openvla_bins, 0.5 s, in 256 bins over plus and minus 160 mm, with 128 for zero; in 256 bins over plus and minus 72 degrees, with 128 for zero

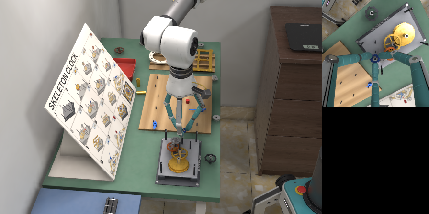R 62 64 1253, 5 76 65, -95 24 -22, 17, tips 0 -15 199, 13 7 199, -13 7 199. Base. Camera 946, -2 -76 -65

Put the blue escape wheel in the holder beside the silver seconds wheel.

128 142 140 128 128 128 19 128 128 128 128 128 128 128 128 128 128 128 128
